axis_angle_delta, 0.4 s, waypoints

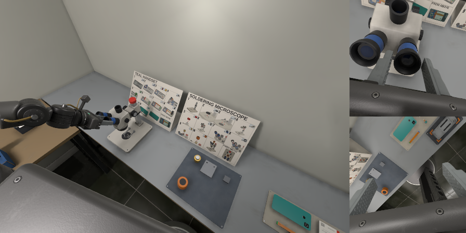R 390 -410 1369, 0 0 -100, -77 -64 0, 110. L 446 509 1075, 64 -15 -75, -23 -97 0, 49. Base. Head 20 48. Camera 124 27 1626, 63 23 -74, 34 -94 0

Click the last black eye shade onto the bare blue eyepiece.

left position: -0.7 0.2 0.8
base: 0.0 0.0 0.0
